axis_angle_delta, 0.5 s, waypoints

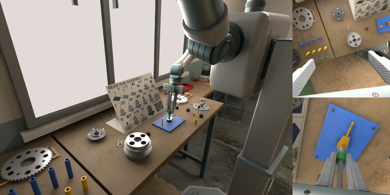R 391 50 89, -13 29 -95, -91 -41 0, 22. L 353 491 649, 0 0 -100, 0 -100 0, 128. Base. Camera -228 752 579, 71 -58 -40, -63 -78 1

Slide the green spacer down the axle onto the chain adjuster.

right position: 0.0 -0.1 -4.2; rotation: -0.81 -0.58 -0.08 0.5; gripper: 0.0
left position: 0.0 0.0 0.0; rotation: 0.75 -0.65 -0.14 0.1
base: 0.0 0.0 0.0
